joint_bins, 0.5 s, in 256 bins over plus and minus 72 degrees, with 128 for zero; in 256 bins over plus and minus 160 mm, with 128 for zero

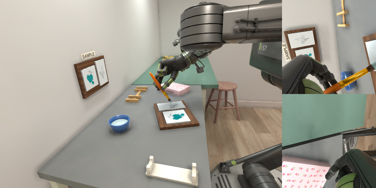R joints 69 91 -71 114 -64 80 -10, 362 -342 120, 50 64 -58, -71 -8 -70, 8, tips 15 30 125, 16 63 125, 7 44 75, -10 40 66, -22 39 59. L joints 92 -2 -105 105 35 -110 52, 465 -15 130, 43 70 -57, -85 52 0, 8, tips 16 -34 124, 25 -56 125, 6 -58 125, -10 -43 56, -22 -42 51. Torso joints 282. Base. Camera 433 568 341, 18 -91 -38, -98 -15 -11

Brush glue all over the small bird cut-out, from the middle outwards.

128 128 128 128 128 128 128 23 128 128 128 128 128 128 128 128 128 128 128 128 128 128 128 126 128 128 128 126 128 128 0 128 128 128 128 128 128 128 128 128 128 128 128 128 128 128 128 128 128 128
